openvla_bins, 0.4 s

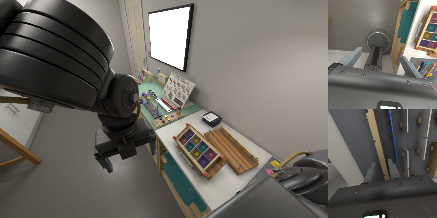R 557 510 397, -1 80 61, 85 -31 42, 32. L -90 141 312, 0 80 60, 91 -24 32, 110. Base. Camera 1585, 0 -80 -60

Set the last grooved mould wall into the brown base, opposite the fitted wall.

128 130 130 128 128 128 73 128 128 128 128 128 128 255 128 128 128
